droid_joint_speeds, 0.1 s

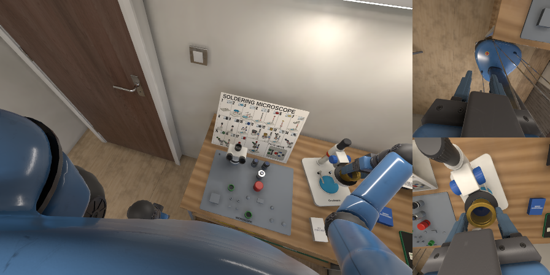R joints 32 27 76 6 -99 -35, 541 -480 202, 11 5 -99, 7 -100 -4, 65. L joints 9 -52 136 0 -80 -9, 138 223 148, 5 0 -100, 0 -100 0, 42. Torso joints 831. Base. Camera 95 20 941, 49 15 -86, 30 -95 0

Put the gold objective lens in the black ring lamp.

[-0.12, 0.21, -0.36, -0.24, -0.10, 0.07, 0.41, -0.03, 0.00, 0.00, 0.00, 0.00, 0.03, 0.55, 0.000, 0.000, 0.000, 0.00]
